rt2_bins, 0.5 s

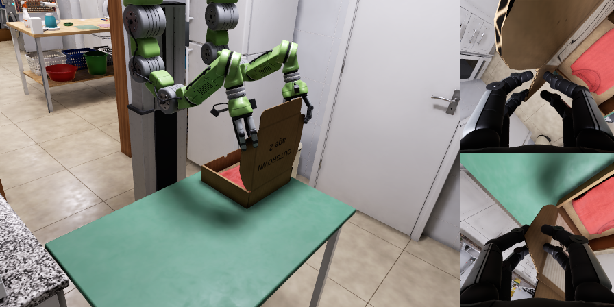R 590 -180 261, 43 0 -90, -70 63 -34, 15, tips 18 -17 148, 18 14 146, -18 18 148, -18 -14 147. L 590 127 261, 42 0 -91, -71 -62 -33, 15, tips 18 16 147, 18 -14 146, -18 -19 148, -18 14 146. Base. Camera 1174 -947 747, -57 67 -48, 73 68 7

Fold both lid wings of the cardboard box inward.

0 123 132 128 151 131 77 255 128 133 125 128 119 124 128 120 125 128 138 124 123 125 128 105 131 178 255 128 126 128 128 128 128 128 131 126 128 128 128 128 128 128
